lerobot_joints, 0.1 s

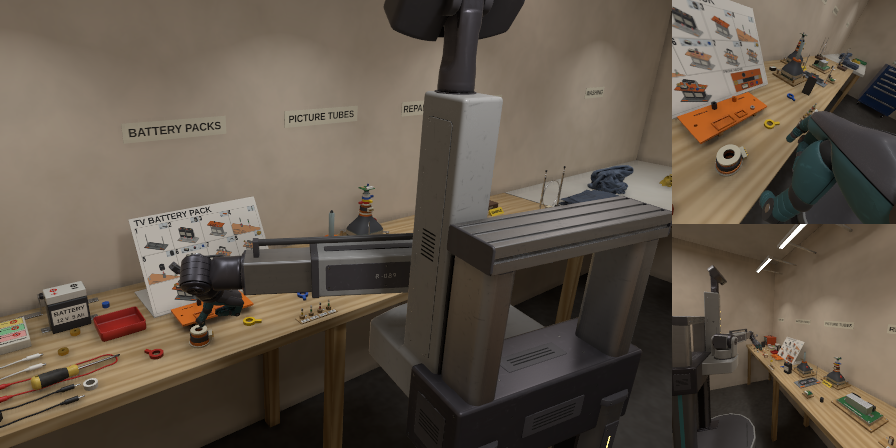R joints -70 88 124 -39 -101 136, 382 506 926, 30 16 -94, 45 -89 -1, 49, tips 16 2 119, 15 95 119, 6 37 87, -9 31 79, -18 32 70. Torso joints 630. Base. Camera -747 727 1603, 84 -41 -35, -43 -90 2
{"j1.pos": -69.5, "j2.pos": 88.2, "j3.pos": 124.1, "j4.pos": -39.1, "j5.pos": -100.5, "j6.pos": 136.2, "grip.pos": 52, "thumb_x.pos": 15.6, "thumb_y.pos": 2.0, "thumb_z.pos": 118.8, "index_x.pos": 14.7, "index_y.pos": 94.7, "index_z.pos": 118.5, "middle_x.pos": 6.0, "middle_y.pos": 36.6, "middle_z.pos": 86.8, "ring_x.pos": -8.8, "ring_y.pos": 31.3, "ring_z.pos": 78.5, "little_x.pos": -18.4, "little_y.pos": 32.5, "little_z.pos": 70.1, "t1.pos": 630.5, "forward.pos": 0.0, "left.pos": 0.0, "turn_left.pos": 0.0}

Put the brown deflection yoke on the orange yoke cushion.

{"j1.pos": -69.5, "j2.pos": 88.2, "j3.pos": 124.1, "j4.pos": -39.1, "j5.pos": -100.5, "j6.pos": 136.2, "grip.pos": 69, "thumb_x.pos": 16.9, "thumb_y.pos": -9.7, "thumb_z.pos": 122.2, "index_x.pos": 15.5, "index_y.pos": 102.9, "index_z.pos": 118.8, "middle_x.pos": 6.0, "middle_y.pos": 36.7, "middle_z.pos": 86.7, "ring_x.pos": -8.8, "ring_y.pos": 31.2, "ring_z.pos": 78.2, "little_x.pos": -18.2, "little_y.pos": 32.6, "little_z.pos": 70.6, "t1.pos": 630.5, "forward.pos": 0.0, "left.pos": 0.0, "turn_left.pos": 0.0}
